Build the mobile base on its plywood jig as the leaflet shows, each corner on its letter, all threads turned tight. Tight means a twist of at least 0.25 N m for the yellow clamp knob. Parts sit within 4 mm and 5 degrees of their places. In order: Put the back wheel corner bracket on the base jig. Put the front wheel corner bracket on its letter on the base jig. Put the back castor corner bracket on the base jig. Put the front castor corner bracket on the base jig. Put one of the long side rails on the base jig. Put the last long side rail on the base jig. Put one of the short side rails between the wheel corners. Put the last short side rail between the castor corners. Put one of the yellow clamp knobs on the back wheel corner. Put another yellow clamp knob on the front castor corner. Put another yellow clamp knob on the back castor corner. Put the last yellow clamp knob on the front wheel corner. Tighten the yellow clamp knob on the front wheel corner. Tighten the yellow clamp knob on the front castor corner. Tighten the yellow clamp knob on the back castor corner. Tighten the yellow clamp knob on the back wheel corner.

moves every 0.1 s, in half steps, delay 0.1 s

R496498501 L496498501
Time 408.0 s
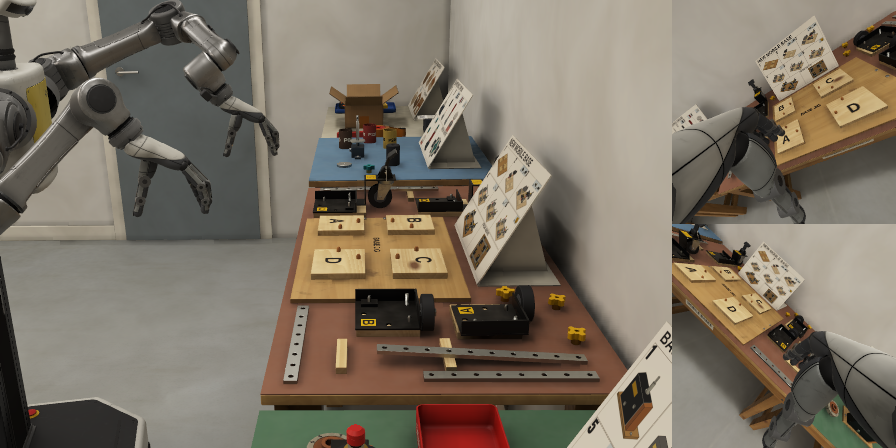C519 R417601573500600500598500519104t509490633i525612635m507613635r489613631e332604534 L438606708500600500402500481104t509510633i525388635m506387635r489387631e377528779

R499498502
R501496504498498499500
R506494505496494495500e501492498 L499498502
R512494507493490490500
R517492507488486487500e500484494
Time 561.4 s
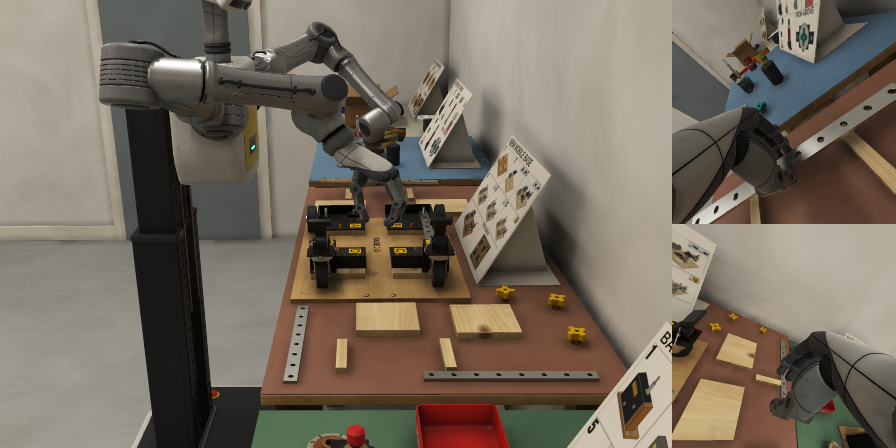C519 R515608574504600499593496464036t514524634i525577636m507577635r489577631e412537548 L527658822500600499498499400020t515469634i525433635m506433635r488434631e479549838

L498478499t501476492
L495460491502498499500t501476492
L491440476502492499500t501476491m500509496
L484434455500484500500t501476492e507474489
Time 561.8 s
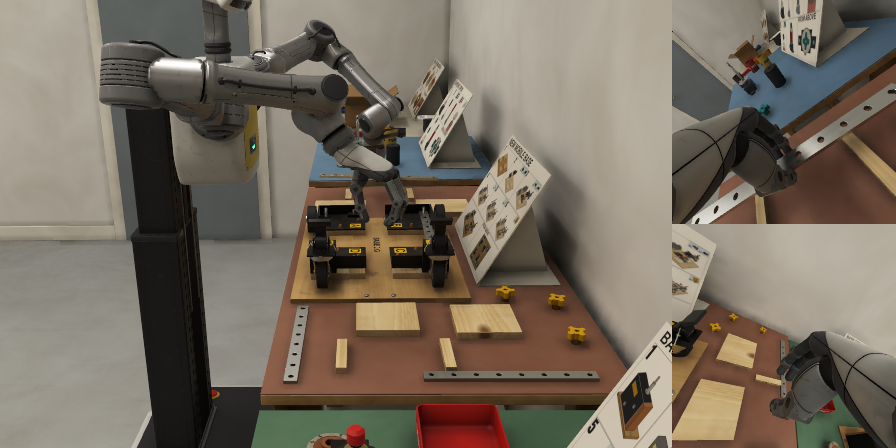C519 R515608574504600499593496464036t514524634i525577636m507577635r489577631e412537548 L526653821500600500499500400020t515469634i525433635m506433635r488434631e478548838

Re503506497 L478444434500478500500t501476492
L473460418500472500500t501476492
L469474413501470502500t501476492
L468484409501468502500t501476492
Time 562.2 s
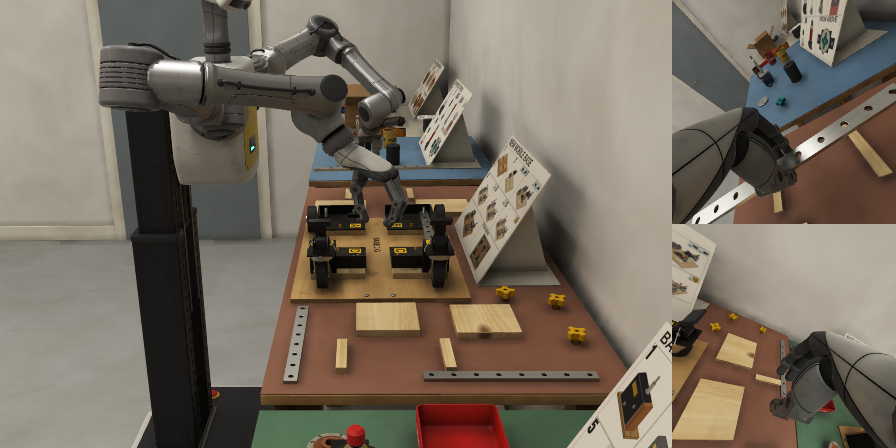C519 R515608574504600499593496464036t514524634i525577636m507577635r489577631e412538548 L522644807501600500516500401020t515469634i525433635m507433635r488433631e481544836

L468492409500468500500t501476492
L466494404500466500500t501476492e571518451
L465496398500464500500t501476492e572522447
L464498394500464500500t501476492e572526441
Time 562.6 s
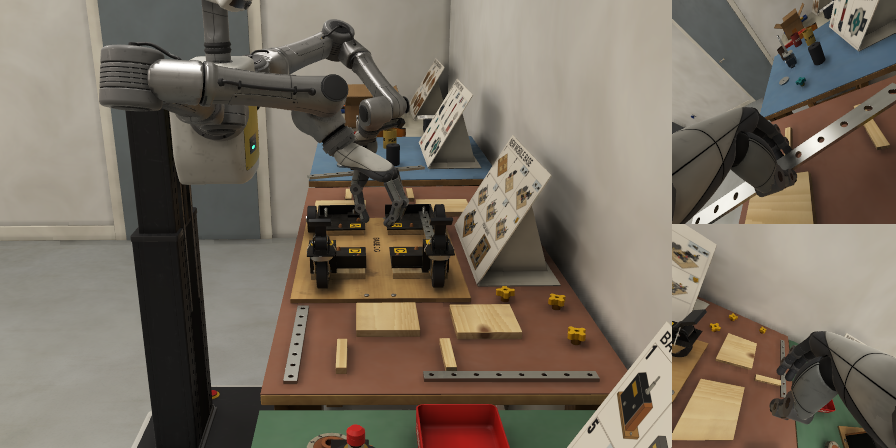C519 R515608574504600499593496464036t514524634i525577636m507577635r489577631e412538548 L515642788501600501538501408020t515469634i525433635m507433635r488433631e493547828

L461498393500462500500t501476492e567532440
L461496393500462500500t501476492e564534437
L461498393498462501500t501476492e559530434
L461498393498462501500t501476492
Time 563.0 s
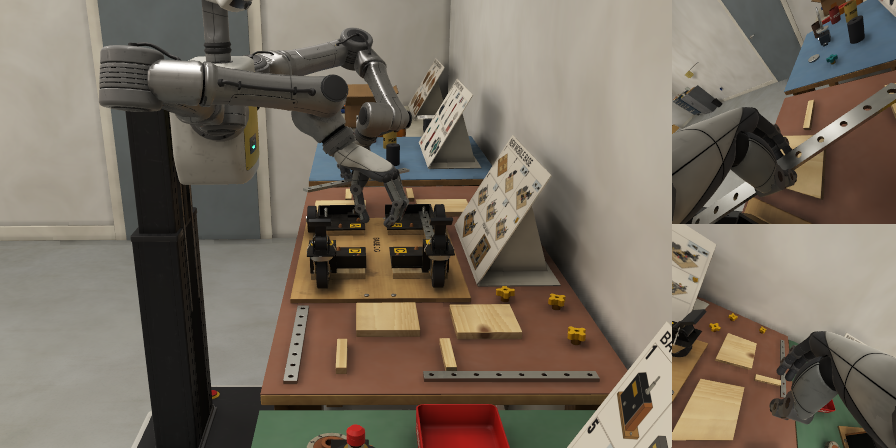C519 R515608574504600499593496464036t514524634i525577636m507577635r489577631e412538548 L508643766501600503561502421020t515469634i525433635m507433635r488433631e507553816

L463498392498462501500t501476492
L461498393500462500500t501476492
L461498393500462500500t500476492
L462498395498462501500t500476492
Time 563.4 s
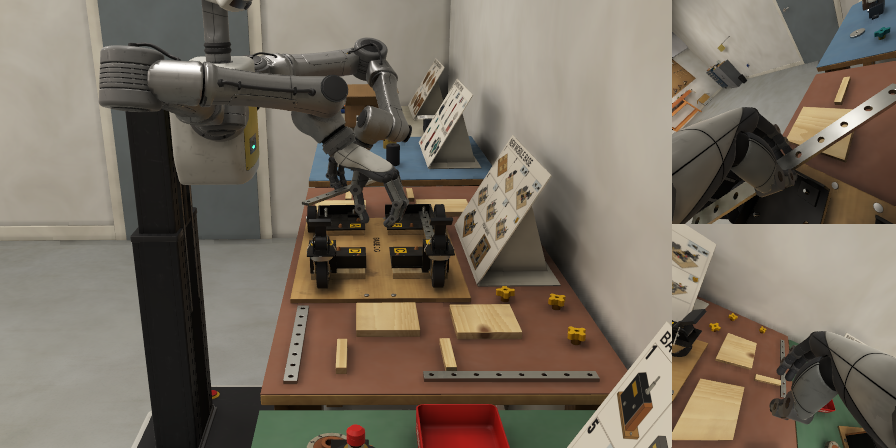C519 R515608574504600499593496464036t514524634i525577636m507577635r489577631e412538548 L500643742501600504582502442020t515469634i525433635m507433635r488433631e520561798

L462498397498462499500t500476492
L465498404498464499500t500476492
L467498414498468501500t500476492e524518441
L472498421498472501500t500476492
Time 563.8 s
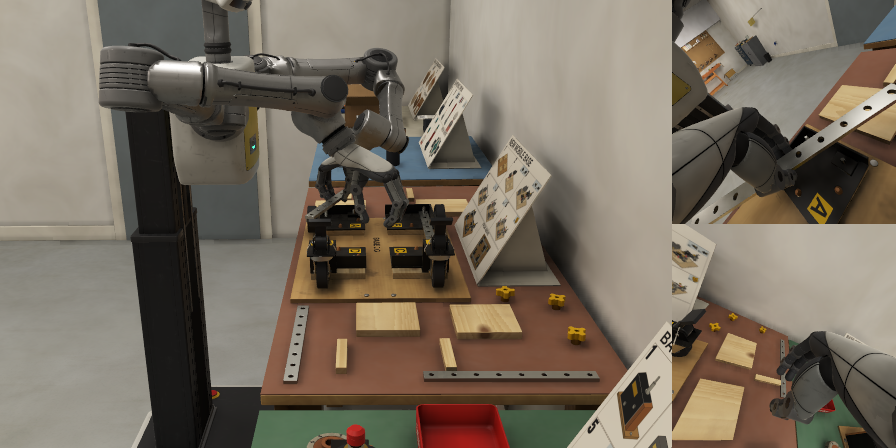C519 R515608574504600499593496464036t514524634i525577636m507577635r489577631e412538548 L493643722500600505593501464020t515469634i525433635m507433635r488433631e526566785

L473502425499472498500t500476492
L471506425499472498500t500476492
L472512427498474499500t500476492
L475520430498476499500t500476492
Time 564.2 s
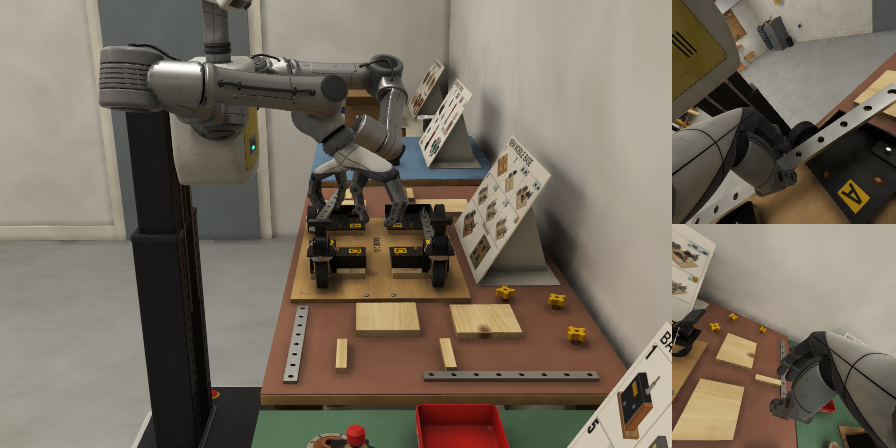C519 R515608574504600499593496464036t514524634i525577636m507577635r489577631e412538548 L488645707501600505598500482020t515469634i525433635m507433635r488433631e529570773

L476532436498476501500t500476492
L482538453498482501500t500476492
L489536476498490501500t500476492
L494524494t500476492
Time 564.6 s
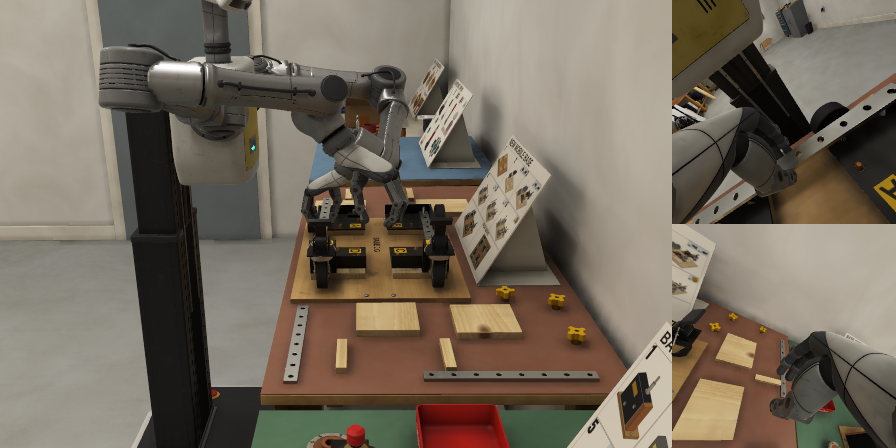C519 R515608574504600499593496464036t514524634i525577636m507577635r489577631e412538548 L484652697500600505600500493020t515469634i525433635m507433635r488434631e529575767

L496510499t500476492m499510496
Lt500476492
Lt500476492
Lt500476492
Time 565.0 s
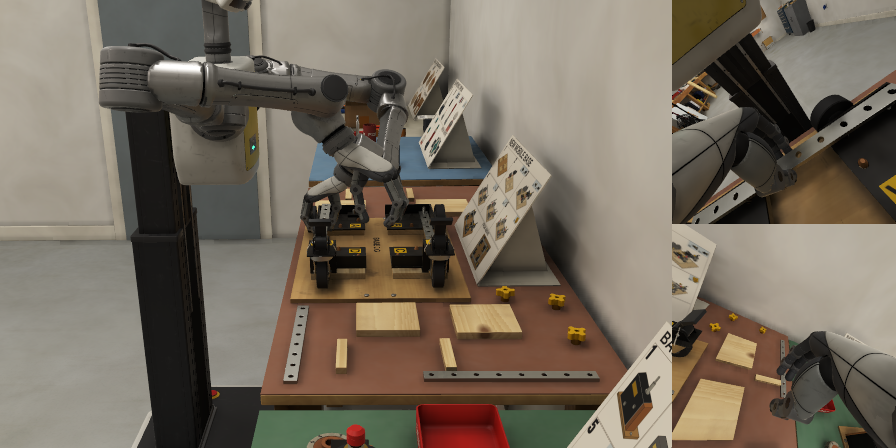C519 R515608574504600499593496464036t514524634i525577636m507577635r489577631e412538548 L484655697500600505600500494020t515469634i525433635m506433635r488434631e529578766

Lt500476492
Lt500476492
Lt500476492r500503500
Lt499476492
Lt499476492
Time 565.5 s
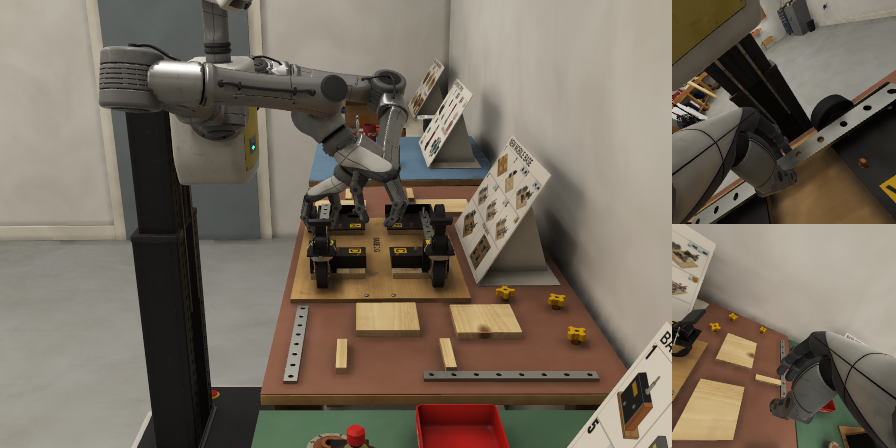C519 R515608574504600499593496464036t514524634i525577636m507577635r489577631e412538548 L484655696500600505600500494020t515469634i525433635m506433635r488434632e529578766

Lt499476492r500504499
L499496502t499476492
Lt499476492
L499496504t499476492
Lt499476492
Lt499476492r501504499
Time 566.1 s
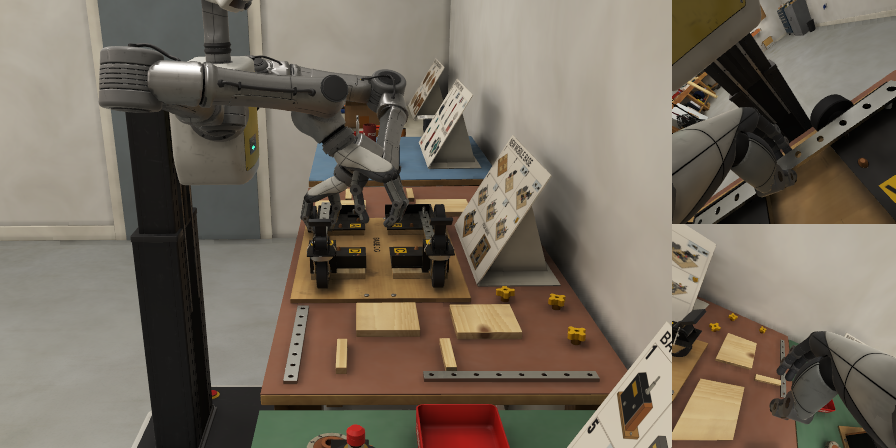C519 R515608574504600499593496464036t514524634i525577636m507577635r489577631e412538548 L484655697500600505600500494020t515469634i525433635m506434635r488434632e529578766

Lt499476492
Lt499476492
Lt499476492
L496494501499500496500t499476492
L498496501496498495500t499476492
L498504501t499476492
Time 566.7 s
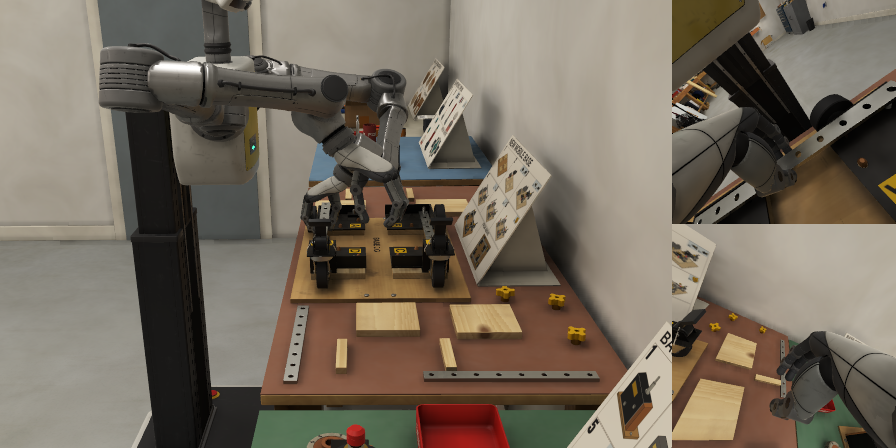C519 R515608574504600499593496464036t514524634i525577636m507577635r489577631e412538548 L484655697501600504600499494020t515469634i525433635m506434635r489434632e529578766

L499514502t499476492m500510495r500505498
L497518503t499476492
L498520501t498476492
L498520501t498476492r500504499
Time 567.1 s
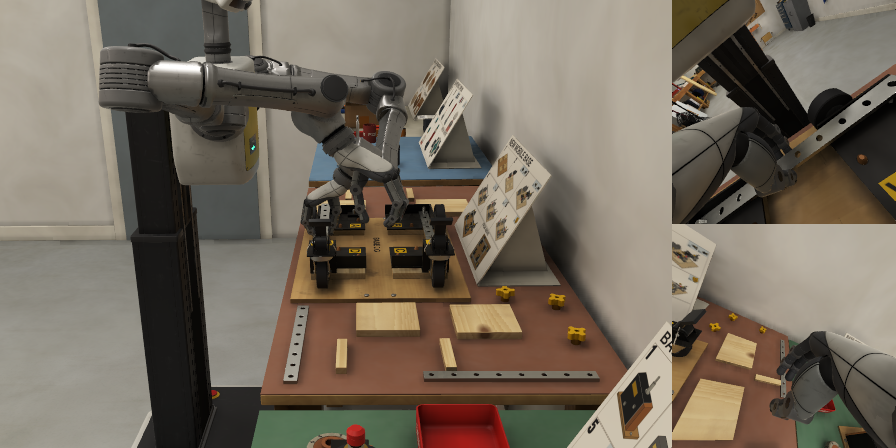C519 R515608574504600499593496464036t514524634i525577636m507577635r489577631e412538548 L484658696502600503600498495019t515469634i525433635m507434635r489434632e529579766

L497518503t499476492
L497508503t499476492
L499500502t498476492i499511496
Lt499475491m499509496
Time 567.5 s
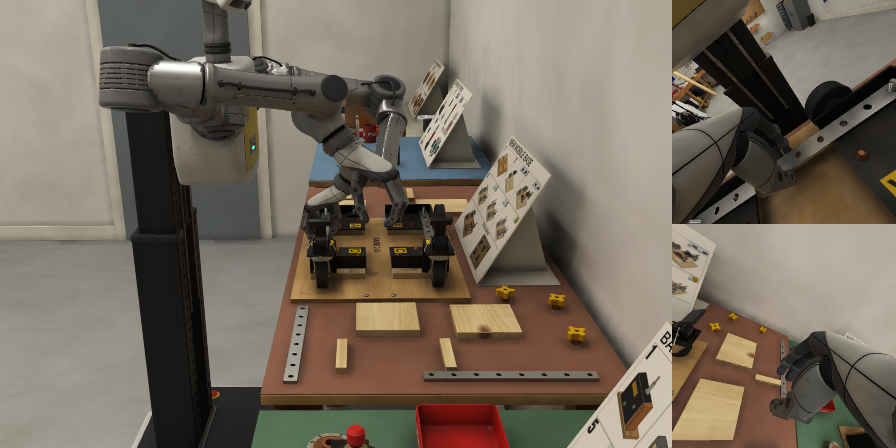C519 R515608574504600499593496464036t514524634i525577636m507577635r489577631e412538548 L484661696502600503600498495020t515470634i525434635m507434635r489434632e528582766

Lt498475491
Lt498475491
Lt498475492m500509496
Lt498476492
Lt498476492
L499502502t498481494i499508497m500507497r500503499
Lt499494498i500503499m500502499r500501500
Lt500501500i500499500m500499500r500499500
hold
Li500499500m500499500r500499500
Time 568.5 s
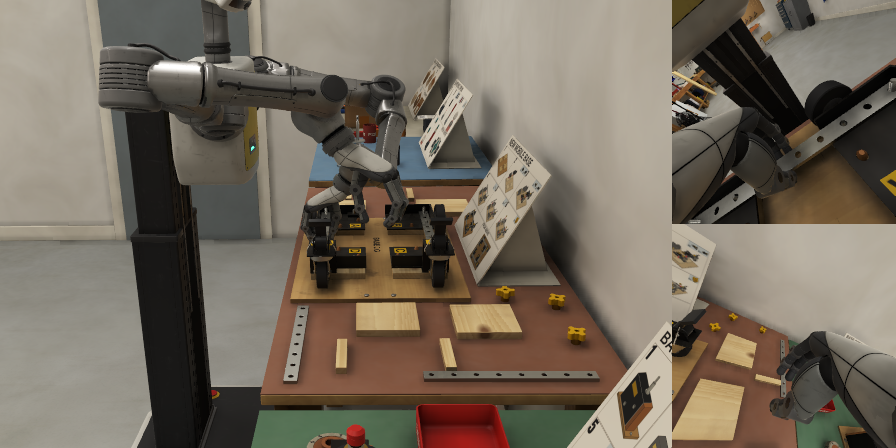C519 R515608574504600499593496464036t514524634i525577636m507577635r489577631e412538548 L484661696502600503600498495022t515471634i525433635m506433635r489434632e528582766

Lt500501500i500499500m500499500r500499500
Lt500502500i500497500m500497500r500497500
Lt499506500i500492500m500492500r500492499
Lt499504500r500491499
Lt500502500r500493499
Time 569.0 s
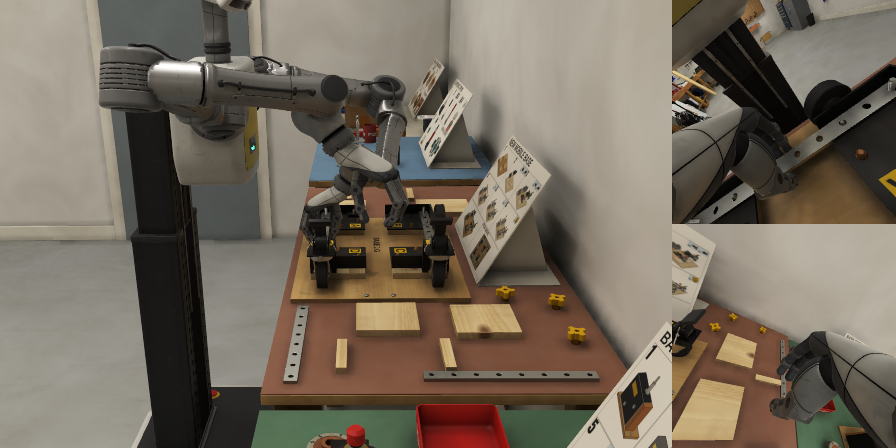C519 R515608574504600499593496464036t514524634i525577636m507577635r489577631e412538548 L484662697502600503600498495034t514476634i525425635m506426635r489426631e528582766

L498496501
L498486501
L499474502m500499500
L499466502
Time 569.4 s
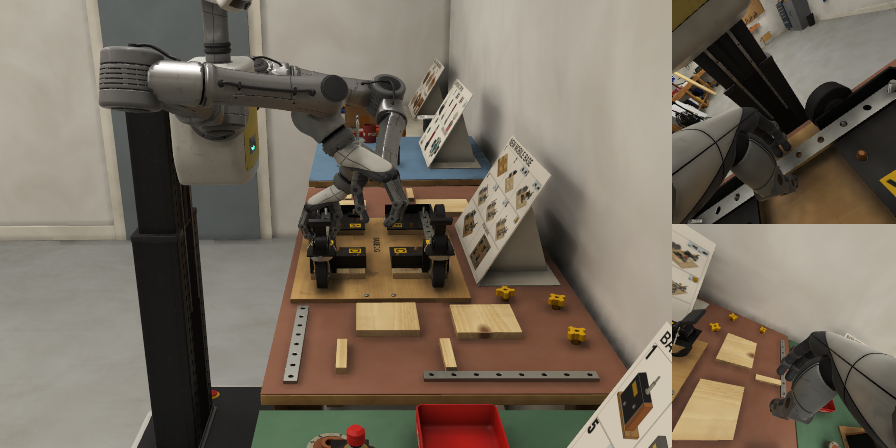C519 R515608574504600499593496464036t514524634i525577636m507577635r489577631e412538548 L484660696502600503600498495036t514476634i525423635m506424635r489423631e528582766

L497466503
L496478501
hold
L499498502
